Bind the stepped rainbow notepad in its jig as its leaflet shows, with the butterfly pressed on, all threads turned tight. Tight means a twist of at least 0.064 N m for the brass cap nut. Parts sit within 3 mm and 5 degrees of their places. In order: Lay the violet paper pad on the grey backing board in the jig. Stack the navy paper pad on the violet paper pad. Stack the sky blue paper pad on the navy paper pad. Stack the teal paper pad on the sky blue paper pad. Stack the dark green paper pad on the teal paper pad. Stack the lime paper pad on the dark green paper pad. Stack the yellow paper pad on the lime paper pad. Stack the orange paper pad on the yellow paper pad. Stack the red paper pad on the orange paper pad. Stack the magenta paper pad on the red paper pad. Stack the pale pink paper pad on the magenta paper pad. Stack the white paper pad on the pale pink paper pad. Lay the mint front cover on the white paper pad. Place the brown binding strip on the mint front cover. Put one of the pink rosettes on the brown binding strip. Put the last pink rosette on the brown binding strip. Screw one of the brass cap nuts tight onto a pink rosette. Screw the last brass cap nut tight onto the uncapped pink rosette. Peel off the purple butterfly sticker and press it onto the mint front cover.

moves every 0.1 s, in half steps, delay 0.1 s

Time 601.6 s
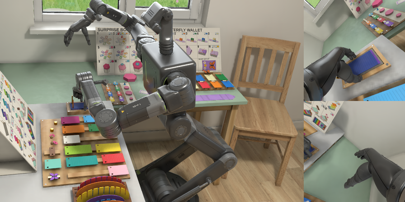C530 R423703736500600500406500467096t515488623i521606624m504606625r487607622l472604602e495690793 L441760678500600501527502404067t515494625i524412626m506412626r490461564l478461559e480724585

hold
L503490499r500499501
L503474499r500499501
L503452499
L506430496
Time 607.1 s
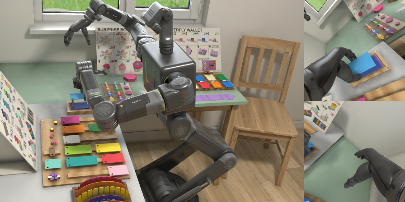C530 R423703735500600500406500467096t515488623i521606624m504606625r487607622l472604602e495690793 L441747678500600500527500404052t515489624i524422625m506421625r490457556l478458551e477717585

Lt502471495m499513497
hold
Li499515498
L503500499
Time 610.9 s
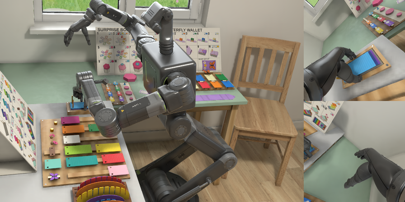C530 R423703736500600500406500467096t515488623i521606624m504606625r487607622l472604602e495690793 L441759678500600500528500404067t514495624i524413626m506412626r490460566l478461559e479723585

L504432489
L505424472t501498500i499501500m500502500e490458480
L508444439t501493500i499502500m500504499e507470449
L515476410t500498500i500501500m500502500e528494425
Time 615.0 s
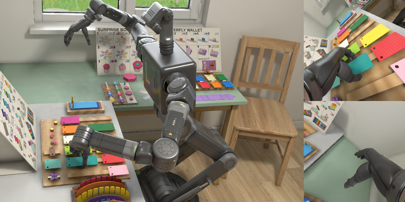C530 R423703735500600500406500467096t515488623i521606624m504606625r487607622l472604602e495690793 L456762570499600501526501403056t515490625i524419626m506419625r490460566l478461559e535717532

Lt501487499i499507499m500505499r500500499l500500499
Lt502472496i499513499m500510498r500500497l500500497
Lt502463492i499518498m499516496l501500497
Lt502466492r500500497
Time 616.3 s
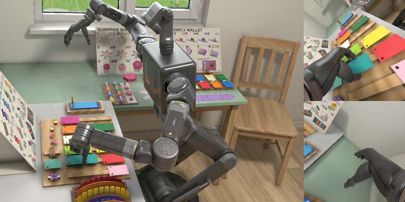C530 R423703735500600500406500467096t515488623i521606624m504606625r487607622l472604602e495690793 L456757573499600501526501404052t515487625i524420626m506420625r490459557l478459552e533716531

L488476589t502474495i499515498e463500510
L487482599r499499499
L487484604i499514498r500498499
L487486604
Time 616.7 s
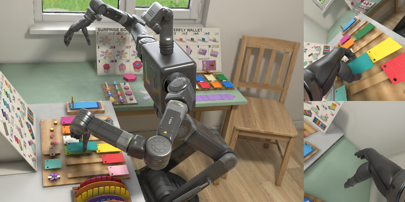C530 R423703736500600500406500467096t515488623i521606624m504606625r487607622l472604602e495690793 L453753591500600501526501403052t515488624i524421626m506420625r490458556l478458551e524717535

L486484601
L486484601t502473495i499515498
L488484602e434502536
L488484602e435498541
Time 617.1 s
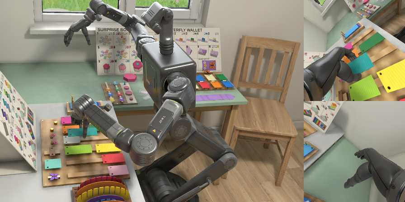C530 R423703736500600500406500467096t515488623i521606624m504606625r487607622l472604602e495690793 L450751612500600501526501403052t515488624i524421626m506420625r490457556l478458551e511719542

L488484602
L488484600
L487484599
L487484599
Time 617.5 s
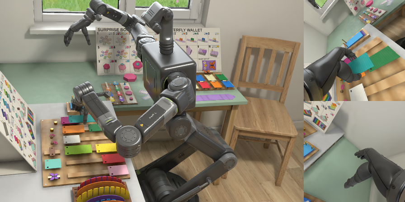C530 R423703736500600500406500467096t515488623i521606624m504606625r487607622l472604602e495690793 L447748634500600501526501403052t515488624i524421626m506420625r490457556l478458551e496719553

L488484602t502472495
L488486602
L488488602
L488490602e450486578
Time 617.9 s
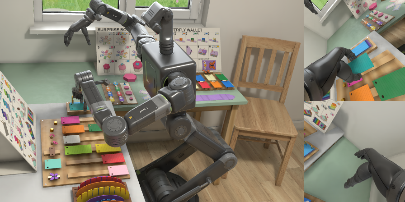C530 R423703736500600500406500467096t515488623i521606624m504606625r487607622l472604602e495690793 L444745656500600501526501403052t515488625i524421626m506420625r490457556l478458551e484718569

L490494596t503471494i498516497m499514497
L489498585
L494506559t503470494
L497512533t503468493i499517497m500514496
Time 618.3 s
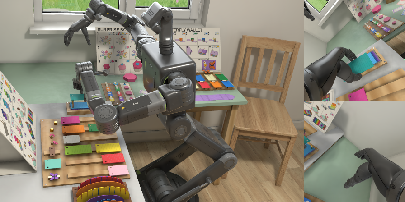C530 R423703736500600500406500467096t515488623i521606624m504606625r487607622l472604602e495690793 L441745675500600501526501403052t516488624i524421625m506421625r490457556l478458551e477716583

L500512513t502468493
hold
hold
hold
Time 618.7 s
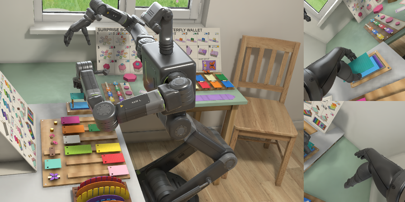C530 R423703735500600500406500467096t515488623i521606624m504606625r487607622l472604602e495690793 L441747678500600501526501403052t516488624i524421625m506421625r490457556l478458551e477717585

L501502498503500499500
L501506498503500497500t502469494i498516497m499514497
L501510498501500496500
L501512498
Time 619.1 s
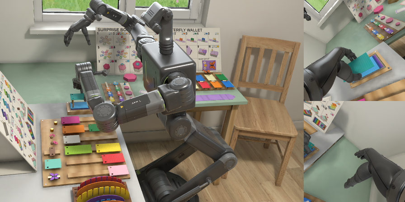C530 R423703736500600500406500467096t515488623i521606624m504606625r487607622l472604602e495690793 L441749678502600502526502404052t516488625i524421625m506421625r490457556l478458551e477718585

L503508499t502470494i499515497m500513497
L503502499
hold
hold
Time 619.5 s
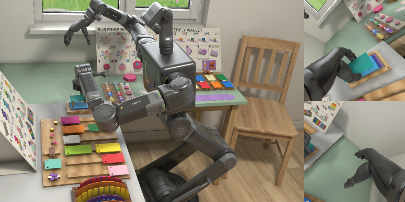C530 R423703736500600500406500467096t515488623i521606624m504606625r487607622l472604602e495690793 L441750678502600502526502403052t516488625i524421625m506421625r490457556l478458551e477719585

L502504501
L504510501
L503510499
L500504494
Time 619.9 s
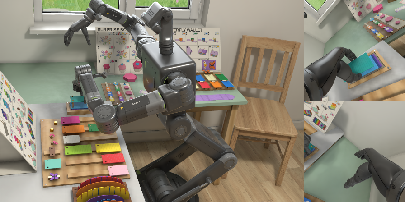C530 R423703736500600500406500467096t515488623i521606624m504606625r487607622l472604602e495690793 L441751678502600502526502403052t516488625i524421625m506421625r490457556l478458551e478720585

hold
hold
hold
L503514499
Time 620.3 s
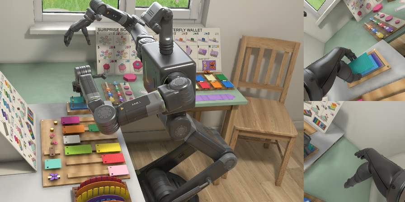C530 R423703736500600500406500467096t515488623i521606624m504606625r487607622l472604602e495690793 L441752678502600502526502403052t516488625i524421625m506421625r490457556l478458551e478720585

L503528499
L502534501
L502530501t501478497i499511499m500510498
L502518501t500492500i500504500m500503500
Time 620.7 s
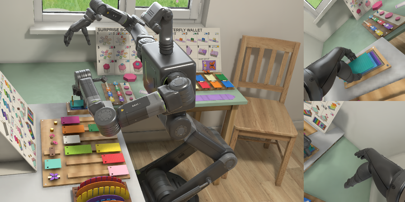C530 R423703736500600500406500467096t515488623i521606624m504606625r487607622l472604602e495690793 L441758678502600502526502403052t516488625i524421625m506421625r490457556l478458551e479724585

L503506499t500501500i500499500m500499500
Lt500501500i500499500
Lt500501500i500498500m500498500
Lt500502500i500498500m500498500
Lt500505500i500494500m500494500r500501501l500501501
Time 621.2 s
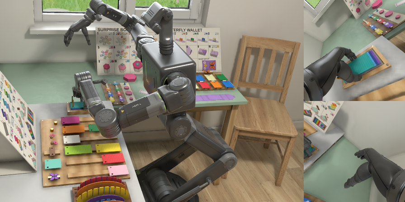C530 R423703736500600500406500467096t515488623i521606624m504606625r487607622l472604602e495690793 L441759678502600502526502403059t515491625i524418625m506418625r490457556l478458551e479724585

Li500493500m500494500r500500503l500500503
Lt500503500i500495500r500501504l500501503
Lt500500499r500502507l501502506
Lt500499500
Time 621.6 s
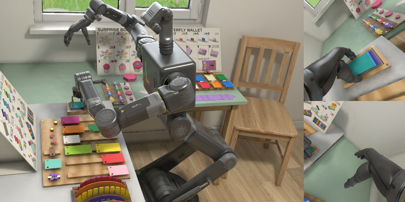C530 R423703736500600500406500467096t515488623i521606624m504606625r487607622l472604602e495690793 L441759678502600502526502403067t515495624i524412625m506413625r490459562l478460556e479724585

Lr500501504l500500503
Lr500500502l500500502
Lr500500502
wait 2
L503478499
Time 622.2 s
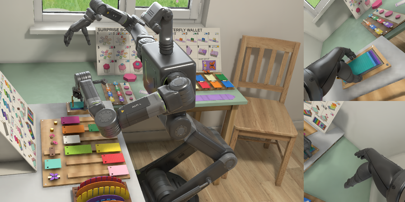C530 R423703736500600500406500467096t515488623i521606624m504606625r487607622l472604602e495690793 L441759678502600502526502403067t515494625i524412625m506413625r490460566l478461559e479724585

L503456497
L508432490
L517426474t500498500i500502500m500501500e493460477
L537448447t500495500i499503500m500503499e512474447
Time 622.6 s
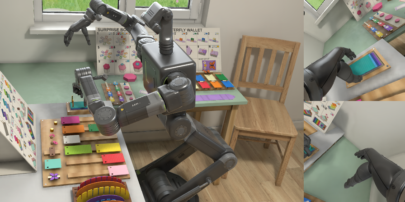C530 R423703736500600500406500467096t515488623i521606624m504606625r487607622l472604602e495690793 L442748676501600502526502403066t515494625i524412625m506413625r490460566l478461559e478718582

L556480420t500499500i500502500m500501500
L564506408500500500500t500494500i499504500m500504500
L565518406t500501500i500499500m500499500
L564524408i500499500
